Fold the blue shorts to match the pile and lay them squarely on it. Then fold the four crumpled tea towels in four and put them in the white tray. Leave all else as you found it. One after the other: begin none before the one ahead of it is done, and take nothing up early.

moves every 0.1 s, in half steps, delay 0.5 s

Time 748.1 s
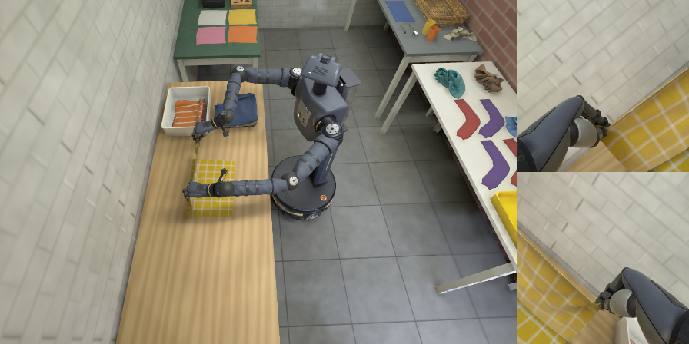C558 R417799490457589490413455479000t508545624i521548625m503555629r487547622l472549609e473762580 L416801410447585506584553490000t511453623i522448626m504444627r487453622l472451610e538787418

R500500500t508523491i496490495m500486492 Lt506480491
Rt507516495i495494498m501488494 Lt506483493i497514494
Rt508517494i497492497m502488494 Lt506482492
Rt509520492i499489495m502486493 Lt507479490i498516493m500511494
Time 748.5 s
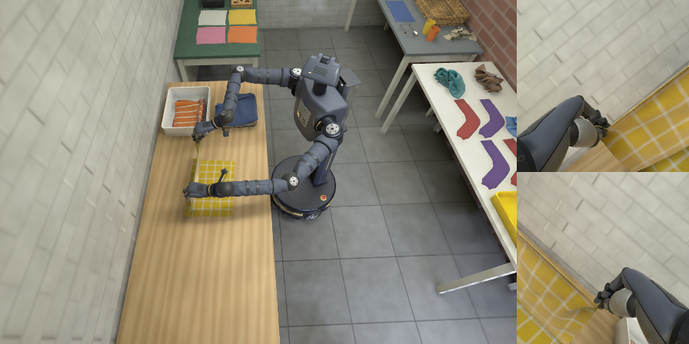C558 R417799490457589490413455479000t509546624i523547624m505556629r487547622l472549609e473762580 L416801410447585506584553490000t511453623i523448626m504444627r487453622l472451610e538787418

Rt509523491i499488495 Lt507477488i499518492m501512494
Rt509526489i498487494m502485492 Lt508474486i497519491
Rt508522491i497490495m501486493 Lt506478489i494515493m501511494
Rt507518493i495493496 Lt506481492i497515494m500510495
